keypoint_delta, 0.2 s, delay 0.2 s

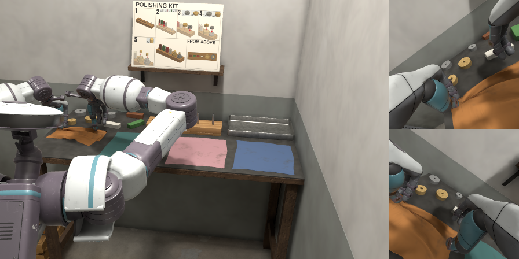R -438 725 1582, -1 100 0, 12 0 99, 49, tips 21 24 153, 30 93 154, 6 93 155. L -624 751 1619, -1 100 0, -11 0 -99, 0, tips 21 -49 153, 30 -65 155, 5 -65 153. Base. Camera 1582, 1 43 91, 100 -3 0

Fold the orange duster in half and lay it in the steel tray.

R500518504499500496501500505t500500500i500500500m500500500 L500500500t502478491i499515493m500503498 B500500500
